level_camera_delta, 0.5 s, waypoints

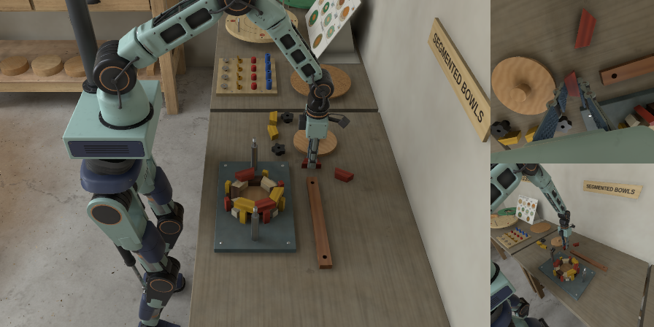R 206 1011 1079, 1 100 0, -5 0 -100, 25. Base. Camera 1042, 0 69 72, 100 0 0

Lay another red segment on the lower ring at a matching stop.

R480436485500515500489 B500500500
